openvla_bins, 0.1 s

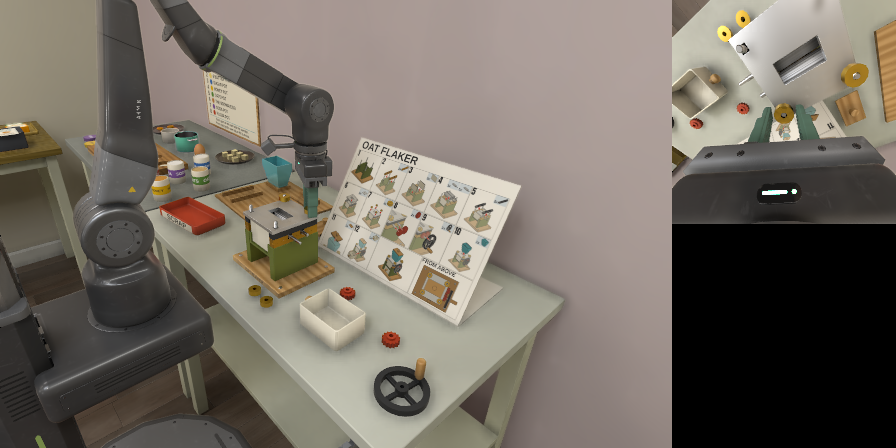R -57 -36 939, -3 88 47, -27 -46 85, 33. Base. Camera 1431, 2 -88 -47

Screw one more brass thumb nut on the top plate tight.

128 128 128 127 167 149 49 128 128 128
